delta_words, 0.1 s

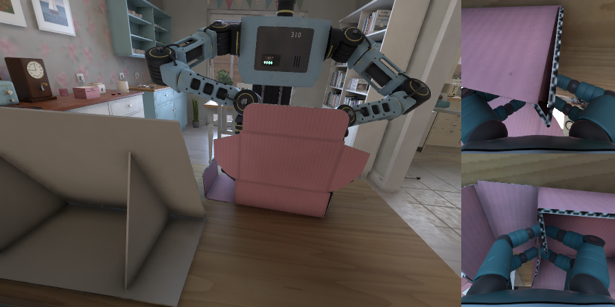R 44 299 514, -3 98 -21, 99 1 -12, 0, tips 18 3 124, 19 15 119, -19 7 117, -19 -7 116. L 236 279 460, -37 72 -58, 92 20 -33, 35, tips 19 26 110, 19 -26 110, -19 -26 110, -19 26 111. Base. Camera 323, 2 38 92, 100 -5 0

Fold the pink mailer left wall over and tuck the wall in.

R right 1 down 1 tipaway 0t500518485i500485493m500491494r500509495 L left 1 up 4 near 6 tipnear 8 tipleft 1 close 15t500498498i500505496m500500500r500497498 B500500500
